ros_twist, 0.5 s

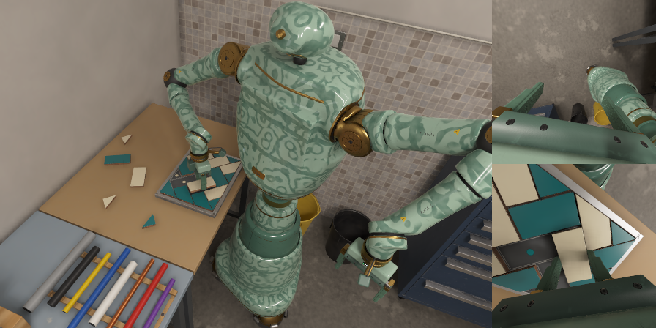R 227 -209 845, 3 10 -99, 33 94 10, 49. L 212 441 997, 0 0 -100, -1 -100 0, 110. Base. Camera 771 495 1808, -54 -48 -69, -72 69 8

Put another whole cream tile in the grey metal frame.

right_twist: {linear: {x: 0.000, y: -0.001, z: -0.024}, angular: {x: 0.00, y: 0.00, z: 0.00}}
right_gripper: {position: 0.064}
left_twist: {linear: {x: 0.000, y: 0.000, z: 0.000}, angular: {x: 0.00, y: 0.00, z: 0.00}}
left_gripper: {position: 0.110}
cmd_vel: {linear: {x: 0.000, y: 0.000}, angular: {z: 0.000}}
